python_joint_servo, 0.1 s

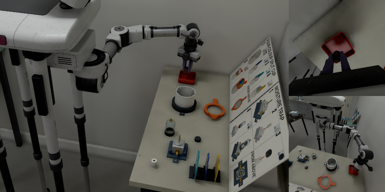R joints -90 93 87 77 -92 -94 -55, 617 469 67, -1 -1 -100, 93 -38 -1, 19. Torso joints 618. Base. Camera 635 -1119 1037, -12 80 -59, 98 18 4
arm.servo_j([-1.566, 1.618, 1.519, 1.348, -1.610, -1.645, -0.966])
arm.gripper.move(0.019)
torso.move(0.618)
base.move(0.000, 0.000, 0.000)

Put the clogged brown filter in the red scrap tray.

arm.servo_j([-1.531, 1.584, 1.538, 1.303, -1.578, -1.619, -0.954])
arm.gripper.move(0.000)
